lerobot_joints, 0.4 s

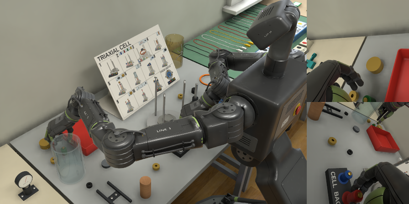R joints 70 5 -90 134 37 -95 73, 248 98 73, 3 -2 -100, 67 74 0, 14, tips 15 31 124, 24 61 125, 6 59 125, -10 43 56, -22 42 51. L joints 81 60 -86 81 50 -75 78, 575 469 66, 0 0 -100, -64 -77 0, 33, tips 15 -23 124, 24 -71 125, 6 -71 125, -10 -40 66, -21 -39 60. Torso joints 362. Base. Camera -288 909 965, 53 -59 -62, -74 -67 1
{"right_j1.pos": 70.0, "right_j2.pos": 5.4, "right_j3.pos": -90.0, "right_j4.pos": 134.0, "right_j5.pos": 36.9, "right_j6.pos": -94.7, "right_j7.pos": 72.5, "right_grip.pos": 15, "right_thumb_x.pos": 14.6, "right_thumb_y.pos": 30.7, "right_thumb_z.pos": 123.9, "right_index_x.pos": 23.7, "right_index_y.pos": 61.0, "right_index_z.pos": 125.3, "right_middle_x.pos": 5.8, "right_middle_y.pos": 58.9, "right_middle_z.pos": 124.9, "right_ring_x.pos": -9.9, "right_ring_y.pos": 43.1, "right_ring_z.pos": 55.9, "right_little_x.pos": -21.8, "right_little_y.pos": 41.6, "right_little_z.pos": 51.5, "left_j1.pos": 80.5, "left_j2.pos": 59.7, "left_j3.pos": -86.4, "left_j4.pos": 80.9, "left_j5.pos": 49.5, "left_j6.pos": -74.5, "left_j7.pos": 78.0, "left_grip.pos": 35, "left_thumb_x.pos": 14.8, "left_thumb_y.pos": -22.9, "left_thumb_z.pos": 124.3, "left_index_x.pos": 24.0, "left_index_y.pos": -70.9, "left_index_z.pos": 124.9, "left_middle_x.pos": 6.4, "left_middle_y.pos": -71.2, "left_middle_z.pos": 124.9, "left_ring_x.pos": -9.8, "left_ring_y.pos": -40.3, "left_ring_z.pos": 65.7, "left_little_x.pos": -21.1, "left_little_y.pos": -38.7, "left_little_z.pos": 59.9, "t1.pos": 361.9, "forward.pos": 0.0, "left.pos": 0.0, "turn_left.pos": 0.0}

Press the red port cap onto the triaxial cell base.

{"right_j1.pos": 68.3, "right_j2.pos": 3.8, "right_j3.pos": -91.3, "right_j4.pos": 131.5, "right_j5.pos": 33.3, "right_j6.pos": -98.7, "right_j7.pos": 77.9, "right_grip.pos": 0, "right_thumb_x.pos": 16.6, "right_thumb_y.pos": 41.3, "right_thumb_z.pos": 120.5, "right_index_x.pos": 23.0, "right_index_y.pos": 54.4, "right_index_z.pos": 123.2, "right_middle_x.pos": 5.9, "right_middle_y.pos": 53.6, "right_middle_z.pos": 123.1, "right_ring_x.pos": -10.1, "right_ring_y.pos": 43.3, "right_ring_z.pos": 55.7, "right_little_x.pos": -21.4, "right_little_y.pos": 41.5, "right_little_z.pos": 51.5, "left_j1.pos": 80.5, "left_j2.pos": 59.8, "left_j3.pos": -86.4, "left_j4.pos": 81.1, "left_j5.pos": 49.5, "left_j6.pos": -74.6, "left_j7.pos": 78.1, "left_grip.pos": 34, "left_thumb_x.pos": 15.0, "left_thumb_y.pos": -22.2, "left_thumb_z.pos": 124.3, "left_index_x.pos": 24.0, "left_index_y.pos": -70.7, "left_index_z.pos": 124.8, "left_middle_x.pos": 6.4, "left_middle_y.pos": -71.1, "left_middle_z.pos": 124.9, "left_ring_x.pos": -9.8, "left_ring_y.pos": -40.3, "left_ring_z.pos": 65.8, "left_little_x.pos": -21.6, "left_little_y.pos": -38.7, "left_little_z.pos": 59.3, "t1.pos": 361.9, "forward.pos": 0.1, "left.pos": 0.0, "turn_left.pos": 0.0}
